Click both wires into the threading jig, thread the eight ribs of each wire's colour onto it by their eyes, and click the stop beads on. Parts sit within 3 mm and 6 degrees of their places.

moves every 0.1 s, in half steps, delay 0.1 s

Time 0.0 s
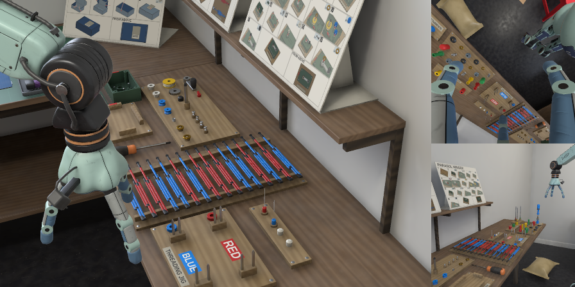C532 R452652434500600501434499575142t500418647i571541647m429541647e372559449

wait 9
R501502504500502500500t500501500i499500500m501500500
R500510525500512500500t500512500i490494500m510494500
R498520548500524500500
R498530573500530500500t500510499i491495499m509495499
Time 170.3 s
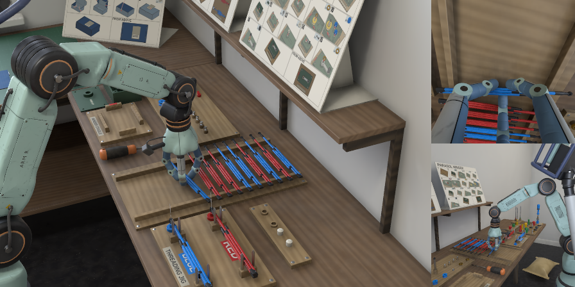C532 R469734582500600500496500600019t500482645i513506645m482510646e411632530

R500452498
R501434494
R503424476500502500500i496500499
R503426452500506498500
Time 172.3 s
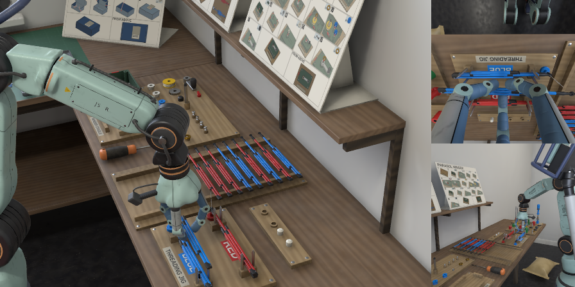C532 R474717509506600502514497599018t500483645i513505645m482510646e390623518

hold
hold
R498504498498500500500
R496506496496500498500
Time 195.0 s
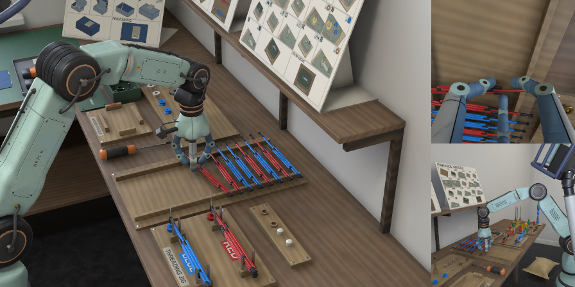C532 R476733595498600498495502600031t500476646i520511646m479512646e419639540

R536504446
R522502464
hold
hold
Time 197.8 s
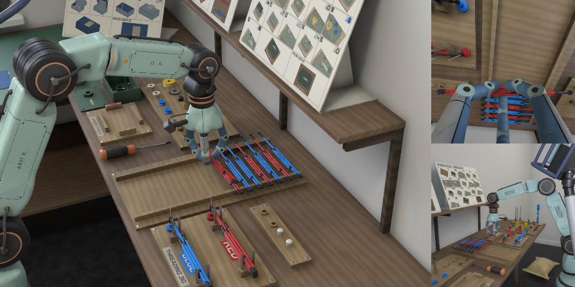C532 R485713570502600501501499600016t500485646i511504645m481511646e412631527

R523498402500508498500
R521500404500508498500
R521500402498508498500
R523500404498506498500
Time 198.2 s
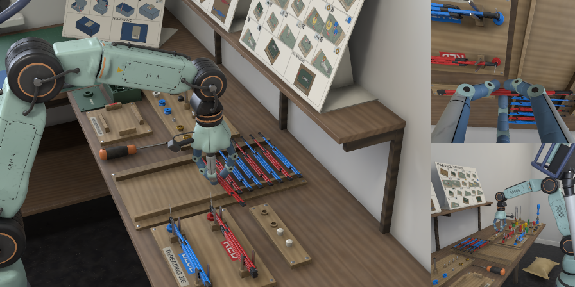C532 R490713549503600502506498600016t500485645i511504645m481511646e409629522

R521506406500506498500
R521510408500508498500
R520514416498508498500
R516518429498506498500
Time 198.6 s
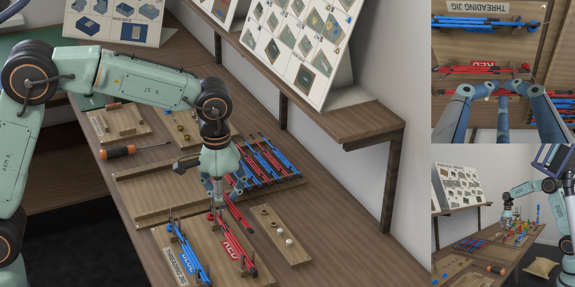C532 R495714529504600503512497599016t500485645i511504645m481511646e409629519

R510516449498504498500
R506510468m506496497
R504504486
R502502496
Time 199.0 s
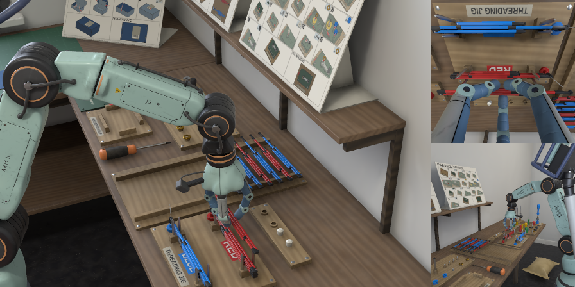C532 R497717519506600502514497599016t500485646i511504645m481510646e411629517

Rm506496498
hold
hold
R498500498498500500500m507497497
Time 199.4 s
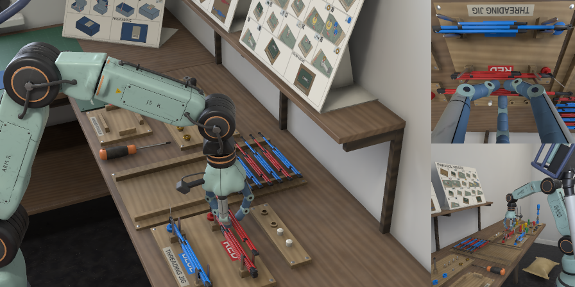C532 R497717519506600502514497599016t500485646i510504645m481510647e411629517

R496502498496500498500
R496504498
R498506500498500500500
R500508500
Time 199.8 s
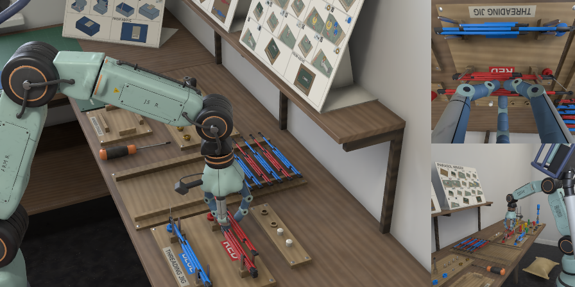C532 R497718518507600500514499599016t500485645i510503645m481510646e410629517

R500508500
R500508500
R500510500
R500508500
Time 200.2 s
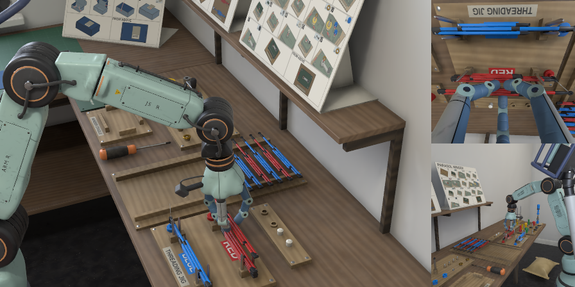C532 R497719518507600500514499599016t500485645i510503645m481510646e411629517

hold
hold
R500502500500502500500
R498506500
R498514500m506496498
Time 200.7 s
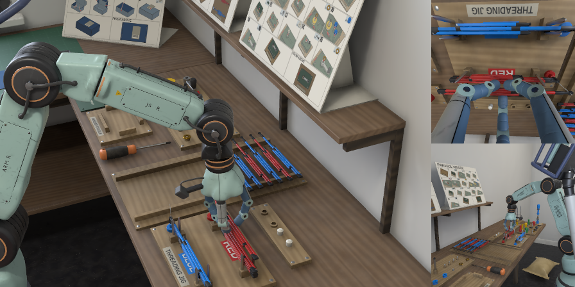C532 R497721518507600500514499599016t500485645i510503645m481510646e411629517

R500522498
R500528498
R500526500
R500520500
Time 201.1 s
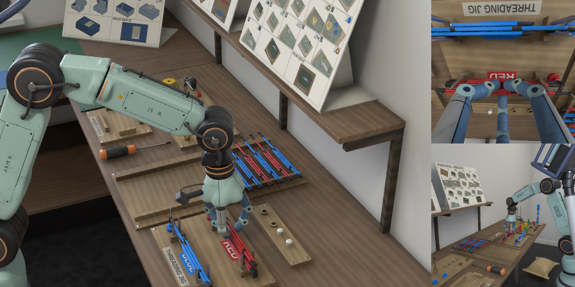C532 R497725518506600500515499599016t500485645i510503645m481510647e412630517

R500514500
hold
hold
hold
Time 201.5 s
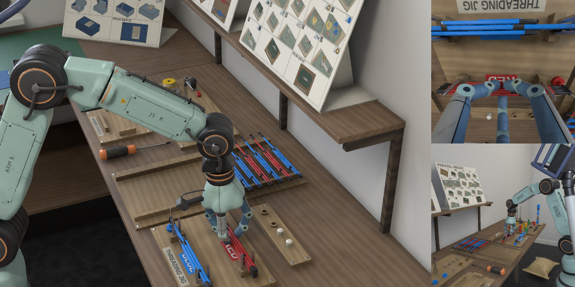C532 R497728518506600500515499599015t500485645i510503645m481510647e414630517

Rm507497497
Ri497500499m505497498
Rt500501500i499500500m502499500
Rt500499500i501501500m499500500
Rt500497500i503502500m497502500
Rt500494500i505503500m496502500
Rt500493501i509507501m496503500
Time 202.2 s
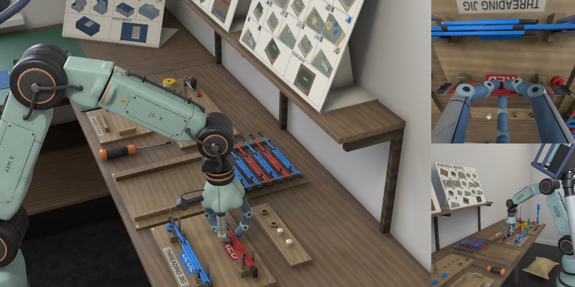C532 R497728518507600500515499599017t500485646i511504645m479510647e413630517

Rm500501499
Ri505505501m502500499
Rt500498500m503499500
hold
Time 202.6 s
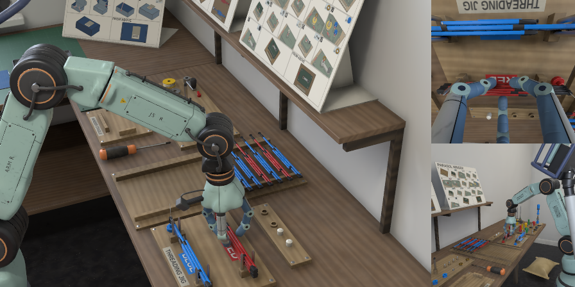C532 R497728518506600500515499599031t500478646i519510646m477513647e414630517

R500496500
R500476500
R500454502
R498436516
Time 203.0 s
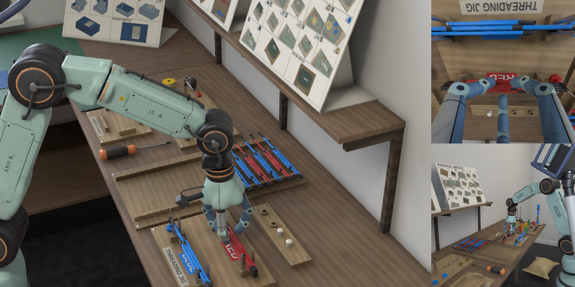C532 R497725518507600500515499599031t500476646i520511646m479512647e413630517

R500428538
R498450568500500502500
R498484592
R498500604502500504500
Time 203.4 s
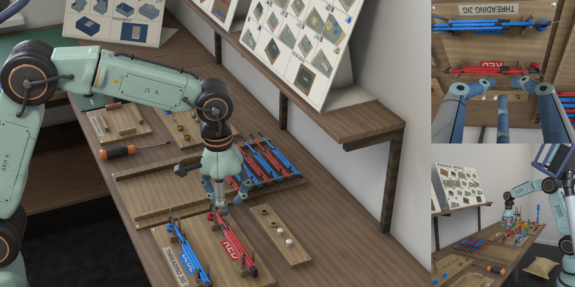C532 R496713526506600499515500599031t500476646i520511646m479512647e409629518

R496500606
R496500606502498502500
R496502606502498502500
R496502604502498504500
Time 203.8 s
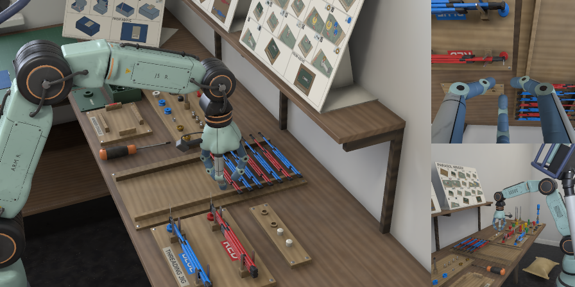C532 R495713552504600499514500599031t500476646i520511646m479512647e413631522

R496502606
R496504604502498502500
R496508604502498502500
R497520594502500504500
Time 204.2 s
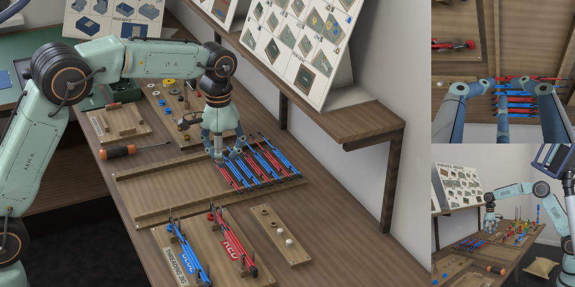C532 R494713572502600499513501599031t500476646i520511646m479512647e419636530

R497532578
R500532556
R498524536502498500500
R500512518
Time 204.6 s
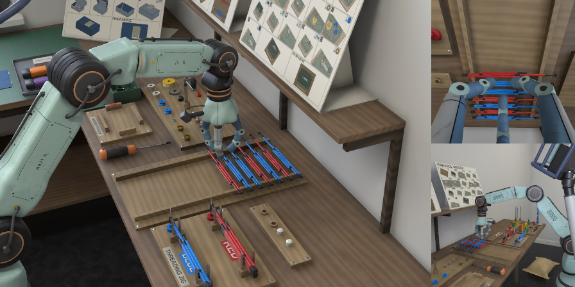C532 R493719590500600499513501599031t500476646i520511646m479512647e425642539

hold
R500500500
hold
R498502502
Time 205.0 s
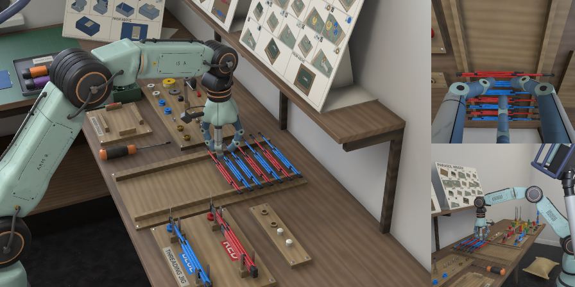C532 R493720592500600499512501599031t500476646i520511646m479512647e426643540

R488514519500500502500
R476526537500502504500
R468534551500502504500
R466538552498500504500
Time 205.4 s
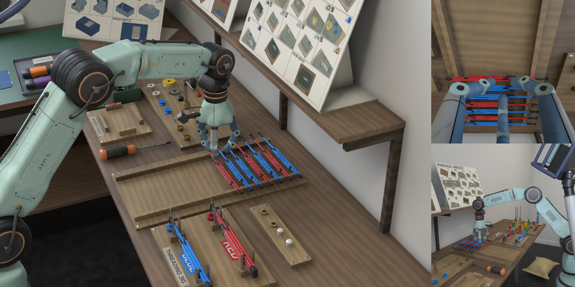C532 R491723596498600499513501599031t500476646i520511646m479512647e426644542

R471532545498500504500
R480522530500500504500
R490518515
R492518503
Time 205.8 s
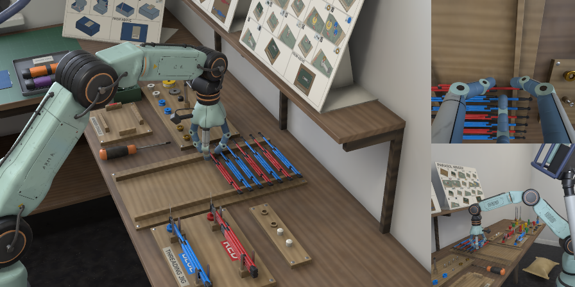C532 R485729605496600498513503599031t500476646i520511646m479512647e427647548

R472512485500488500500
R453504473500476500500
R473498475500476500500
R510500483500482500500
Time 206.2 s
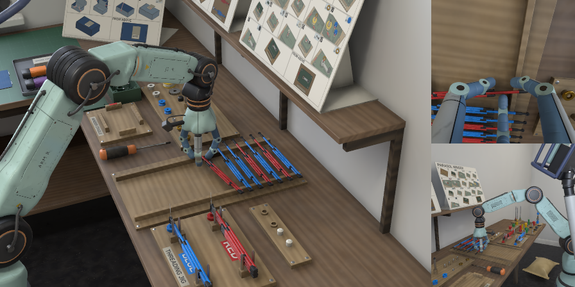C532 R478732602496600497502503600031t500476646i520511646m479512647e423644545

R529508477502488496500
R530510465505496493500
R534506451505500494500
R536504446
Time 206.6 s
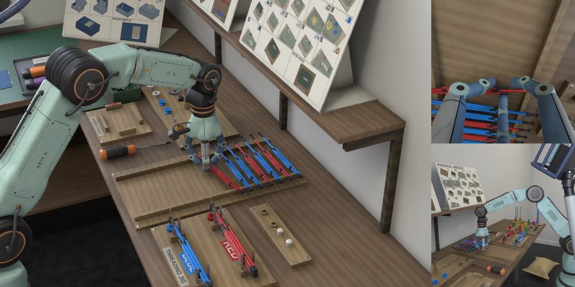C532 R484733596499600500495500600031t500476646i520511646m479512647e423642542

R524502464
R507500489
hold
hold
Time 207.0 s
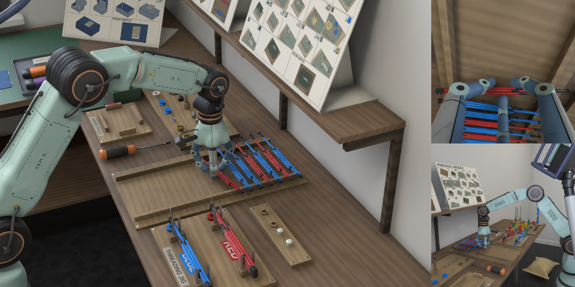C532 R488734590500600500495500600031t500476646i520511646m479512647e424642539

Rt500504500i497498500m505497499
hold
Rt500504501i496498501m505498500
Rt500502500i496498500m500501500
Rt500499500i496498500
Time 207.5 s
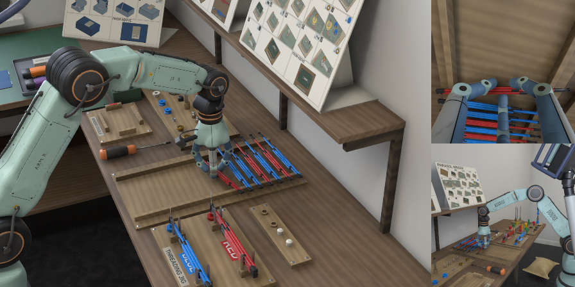C532 R488734590500600500495500600025t500479647i518510647m482510647e424642539

Ri495497500
Rt500501500i499500500m501499500
Rt500505499i496498498m506497498
Rt500506498i495498497m507496497
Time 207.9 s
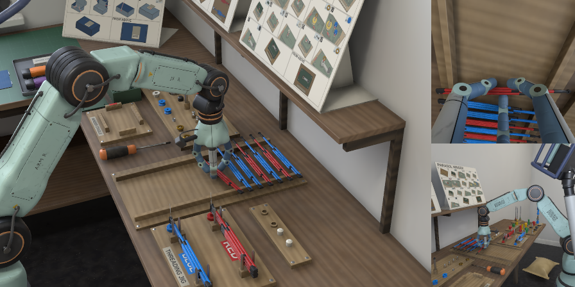C532 R488734590500600500495500600024t500479647i515508647m481511647e424642539

Rt500505498i494498497m507496497
R500494498m507496497
R500482498t500503499
R500464498
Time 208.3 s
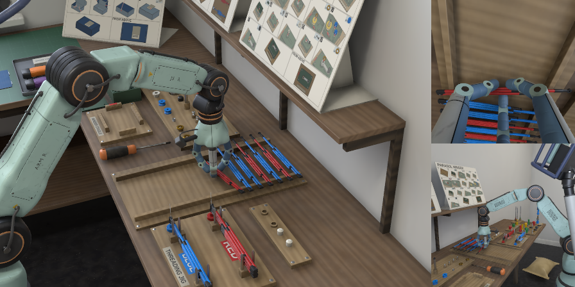C532 R488733589500600500495500600019t500483646i513506646m482510647e424641539

R500442498
R502428486500502498500
R504422466500504498500
R509434441500506498500
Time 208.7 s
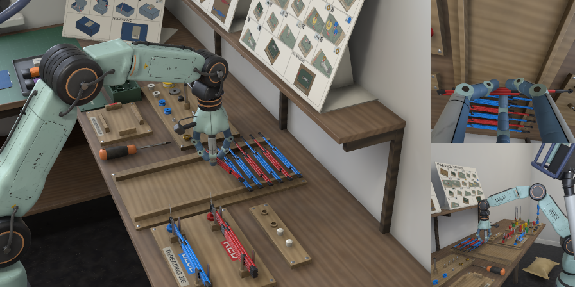C532 R488722588500600500496500600018t500484646i513506645m482510647e421639537

R511464419500508500500
R513488407500508500500
R513496403500506498500
R513498401500506498500
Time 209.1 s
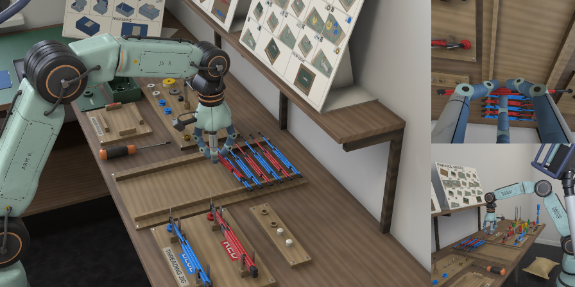C532 R490713572501600501501499600018t500484646i513506645m482510647e416633528

R511500401500508498500
R513500401498508498500i495501499
R513498401498506498500
R513502401498506498500
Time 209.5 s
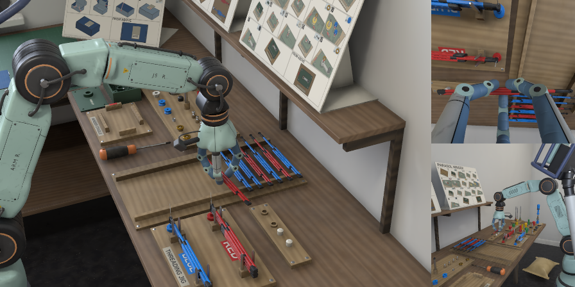C532 R493713550503600502506498600018t500484646i513506646m482510647e411630522

R511508401500508498500
R512512409500508498500
R511516419498508498500
R509516439498506498500
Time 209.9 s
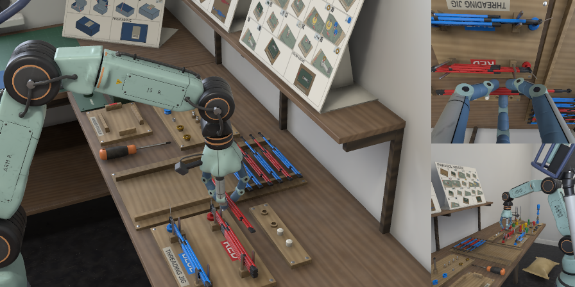C532 R496714531504600503511497599018t500484646i513506646m482510647e410629518

R505512458
R503508476
hold
hold
